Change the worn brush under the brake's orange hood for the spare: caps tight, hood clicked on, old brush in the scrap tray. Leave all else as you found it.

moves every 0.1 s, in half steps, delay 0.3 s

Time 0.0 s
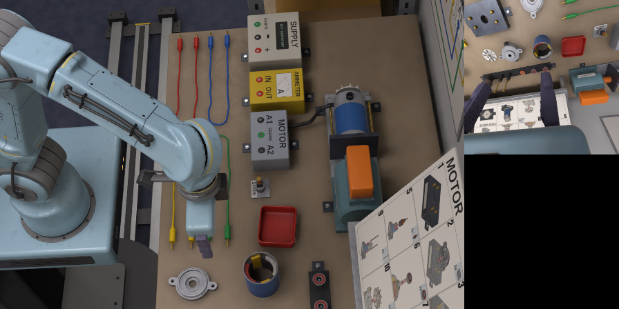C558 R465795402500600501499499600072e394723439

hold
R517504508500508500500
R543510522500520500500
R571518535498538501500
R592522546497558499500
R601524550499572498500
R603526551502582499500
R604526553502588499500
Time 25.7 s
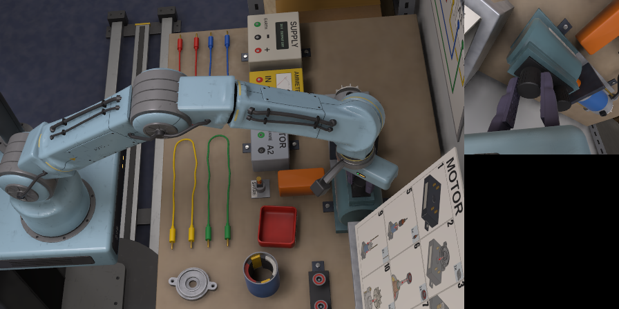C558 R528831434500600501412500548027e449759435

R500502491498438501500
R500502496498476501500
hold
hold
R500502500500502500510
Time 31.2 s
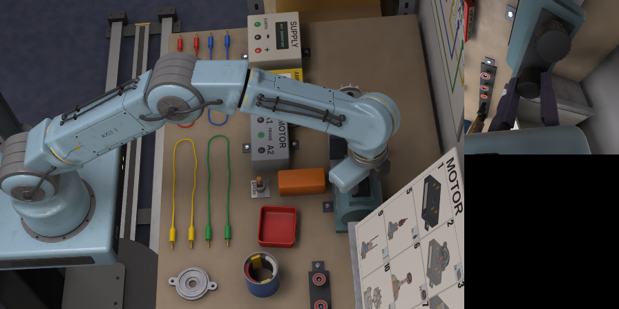C558 R534831435500600501571499570027e455765447

R487500500497388499500
R488502497497388499500
R489502494498390501500
R489502492497392499500
R491502491497394499500
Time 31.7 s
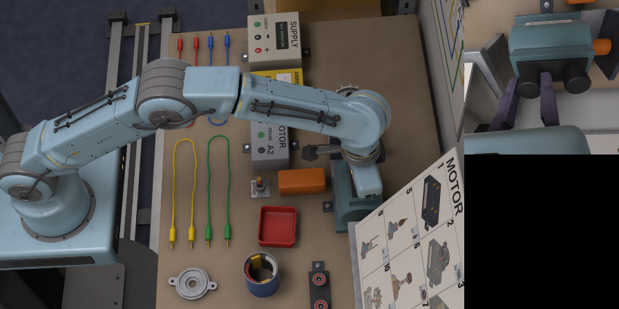C558 R530831436500600501473499596027e451760440

R494502487498394501500
R497500488498396501500
R499498487498398501500
R501496488500406500500
R501496493500442500500
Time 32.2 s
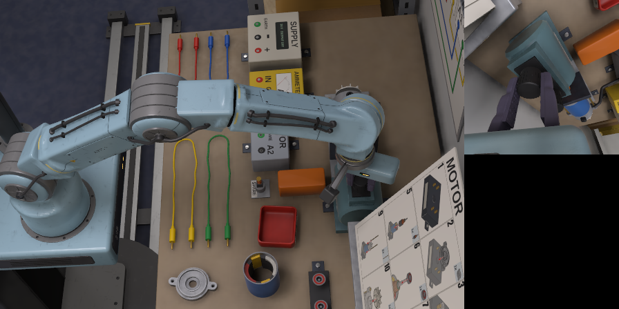C558 R528831434500600500404500527027e449759433

R500498496500480500500
R500500500
hold
R500496500
R500478500
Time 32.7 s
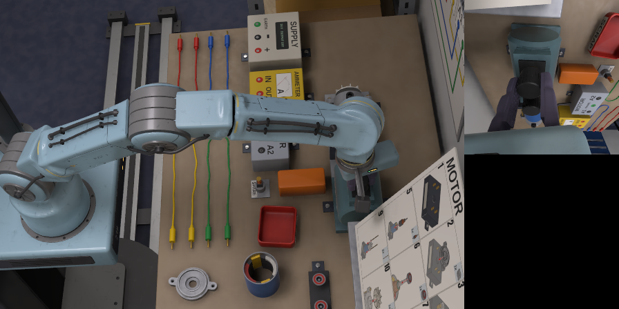C558 R528831432500600500404500472027e449759428

R500458500
R500452500
R500460500
R500478500
hold
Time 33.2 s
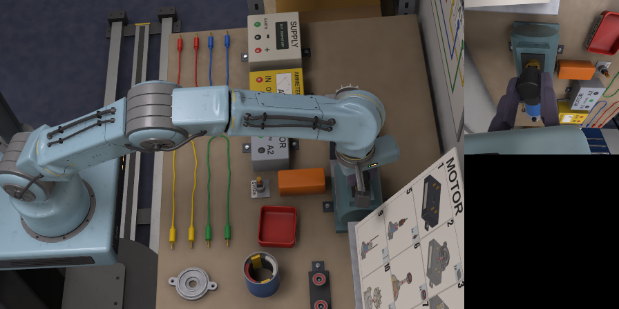C558 R528824431500600500404500472027e448758429

hold
hold
R474500481500492500500
R446502459500484500500
R422500437500474500500
R412510429500464500500
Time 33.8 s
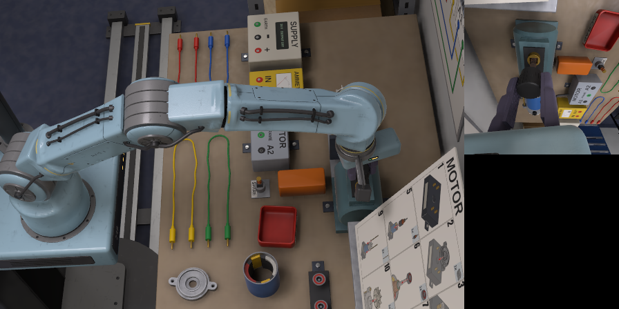C558 R528820431500600500404500472027e447757429

R412538433500464500500
R422570441501472502500
R451602461501484502500
R477614480
R492614493
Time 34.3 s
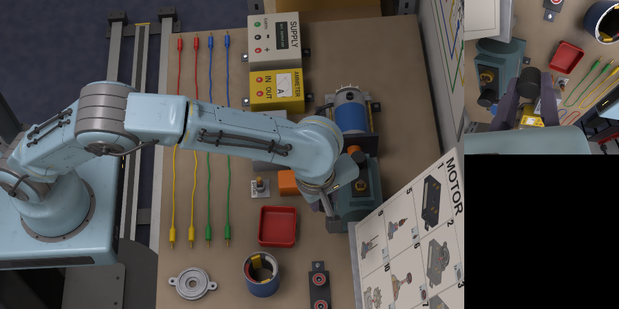C558 R508824416501600500415500448027e431745419

R499602498
R500582500
R500564500
R500540500
R500522500
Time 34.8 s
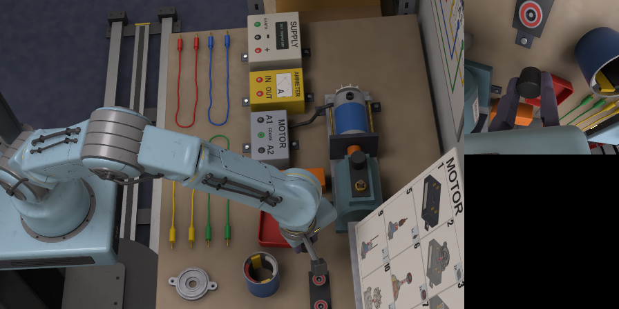C558 R501853410500600500418500442027e435752411

R500508500
R500506500
hold
hold
R500500500500500500500
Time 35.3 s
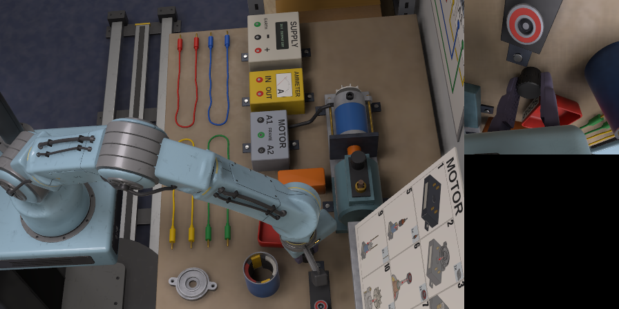C558 R501863410500600500418500442027e439757410

hold
hold
hold
R500500500500500500510
hold
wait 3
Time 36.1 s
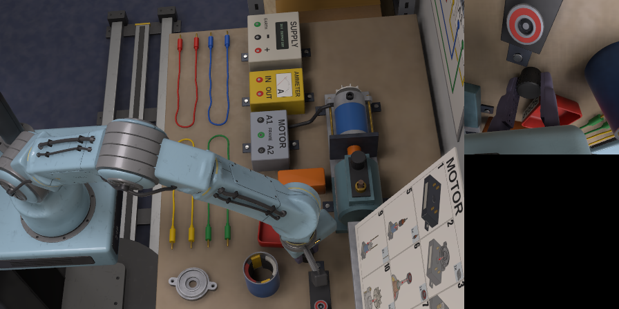C558 R501863410500600500418501442031e439757410

hold
R497500499
R496494497
R496468497
R497440499500500500483
R499414498
R500400500498502501500
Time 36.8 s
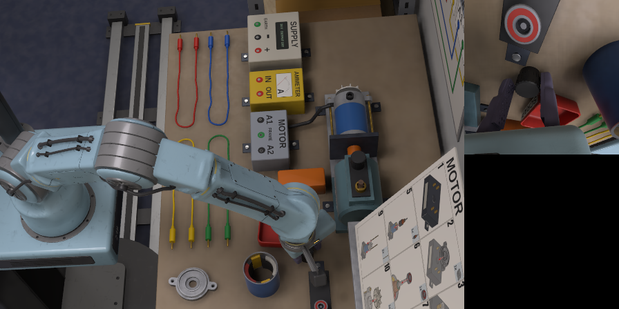C558 R500861410500600500418500442037e439756410

R504390505500508500500
R509392509501516502500
R527402520501528502500
R549414539500538500500
R568446557500544500500
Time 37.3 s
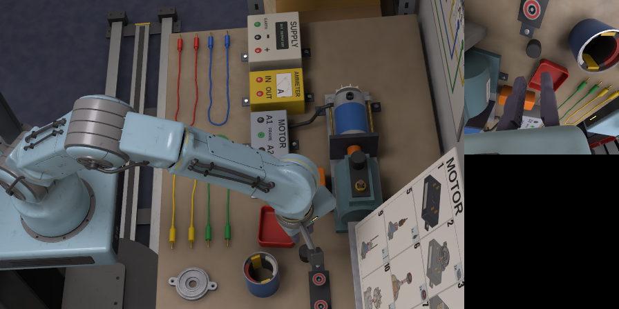C558 R501836410501600500416501446020e429746414

R581476564500546500500
R587496568500544500500
R581506566500538500500
R560526549500526500500
R541546532500516500500
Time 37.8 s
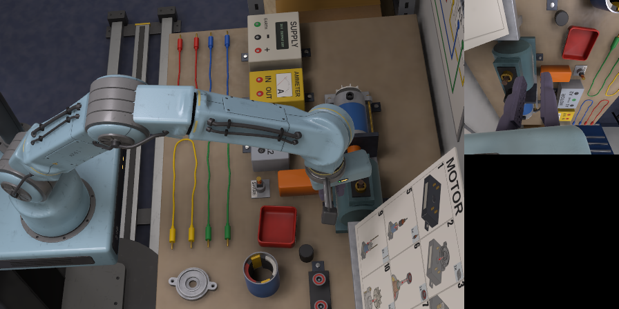C558 R517819423500600500402500481020e435747424

R521552512
R508546503
R504528500499500498500
R504512500499500498480
R504502500
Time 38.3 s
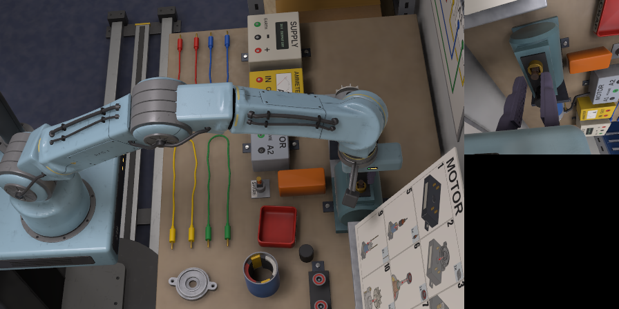C558 R529829433499600500400499499020e449759431

hold
hold
hold
hold
hold
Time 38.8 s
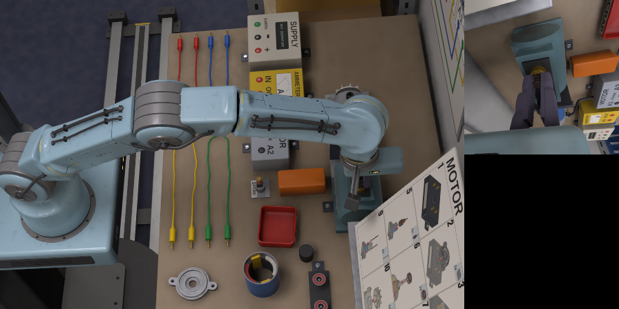C558 R530831433500600500400500499009e450761431

hold
R500468500
R493438499
R463432497
R432450492498500501500
R413480488489500501500
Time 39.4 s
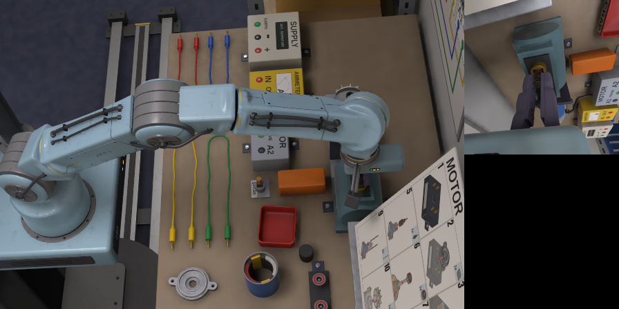C558 R530827433500600500400500498008e450760431

R407512486480500500500
R406536482470502501500
R407550481463502502500
R420564484462500500500
R437572487464500499500
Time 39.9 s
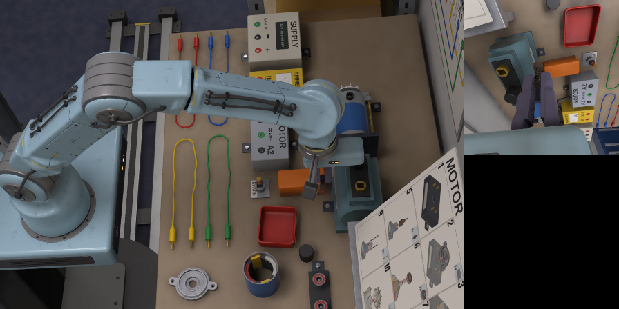C558 R510821430501599489400501499008e434744432

R454574491471500500500
R471564494480500500500
R480552496489500501500
R487540500
R493524499
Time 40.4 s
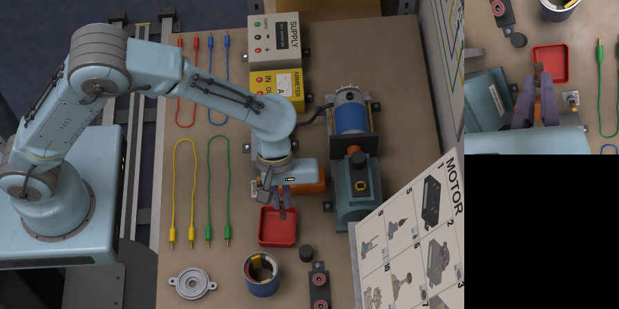C558 R491839426500591460400500499008e428738442

hold
hold
R499518503
R499538503
R499542503
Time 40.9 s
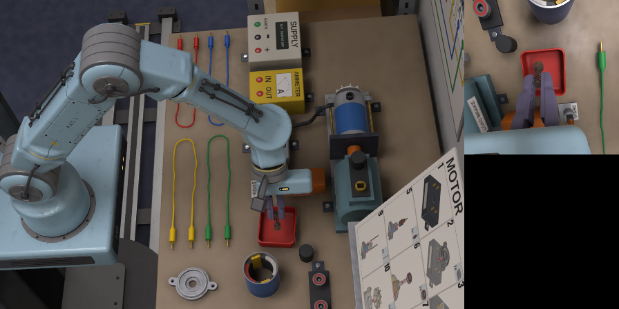C558 R489846425500590457400500499008e432741444

R499536503
R500526500
R500518500
hold
hold
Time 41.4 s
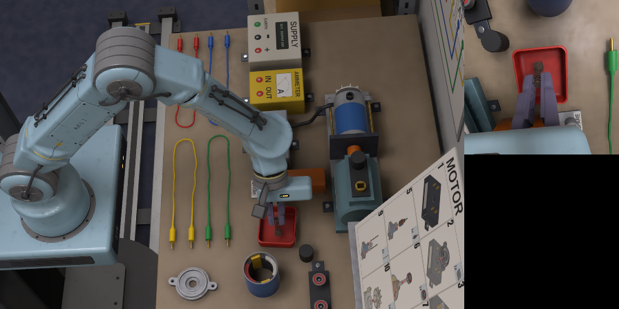C558 R489855426500590457400500499008e437745445

hold
R502500499500500500512
hold
hold
hold
hold
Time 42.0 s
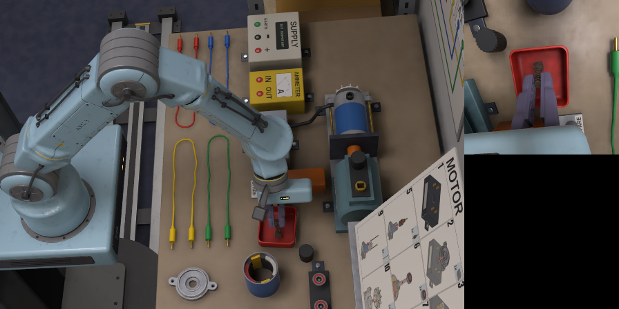C558 R489857426500590457400500499010e438746445

hold
hold
R496468506504500500500
R492440517511500499500
R479448545529500500500
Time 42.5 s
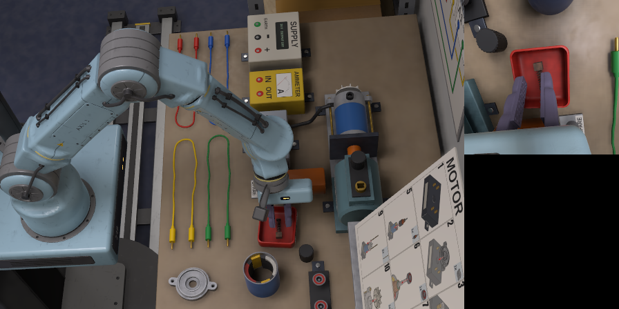C558 R489857426500590457400500499020e438746445

R471476575543498502500
R466496584547498500500
R467506581544500499500
R473508565531500501500
R480506547519500502500
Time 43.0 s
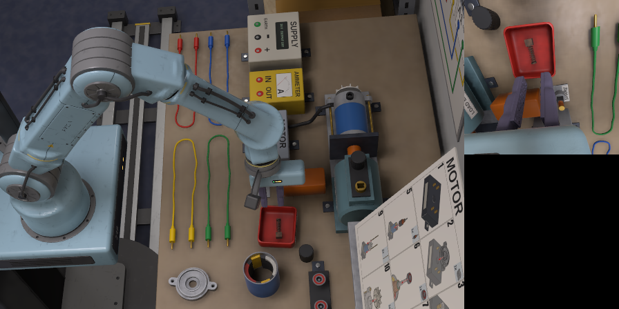C558 R485847436500597475400500499020e428738440

R488504527510500502500
hold
hold
hold
R502516504
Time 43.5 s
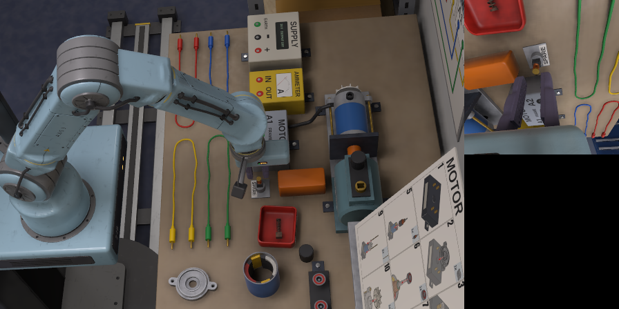C558 R478848451500600499400500498020e425737435

R503532507
R503538507
R504532503
R504520500
R506508499
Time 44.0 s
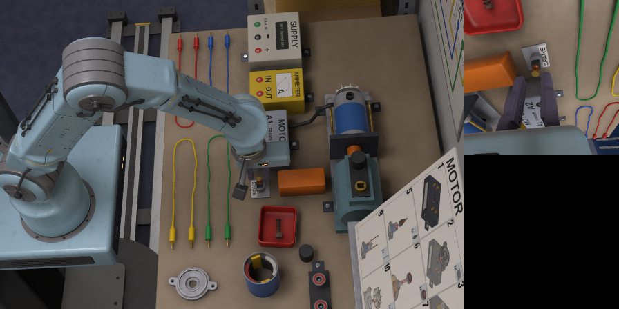C558 R479851452500600500400500498020e428738435

hold
hold
R500500500499500498480
hold
hold
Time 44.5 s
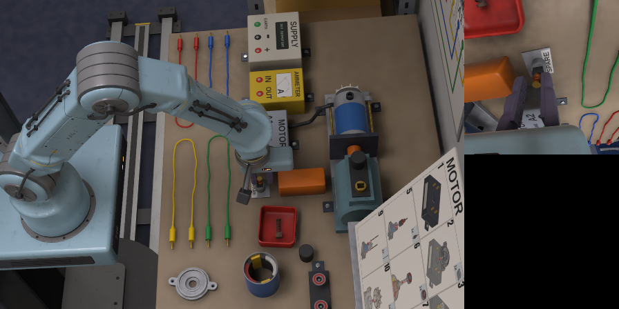C558 R480856452500600500400499499020e431741436

hold
hold
hold
hold
hold
